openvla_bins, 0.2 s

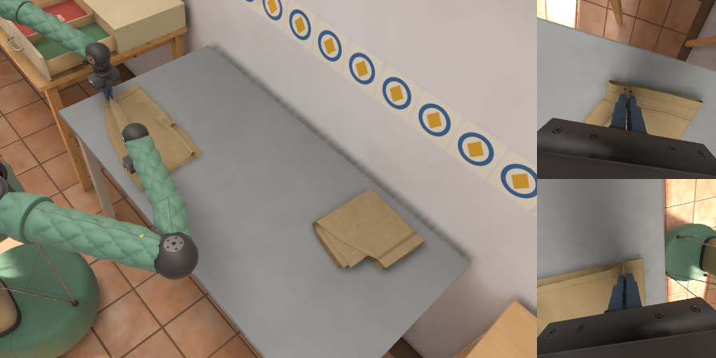R -448 -12 1673, -8 61 79, -72 51 -47, 3. L -654 -340 1904, -9 61 79, 72 -51 47, 5. Base. Camera 1389, 9 -61 -79

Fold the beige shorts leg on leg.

132 124 132 128 128 128 9 132 123 132 128 128 128 10 122 127 128
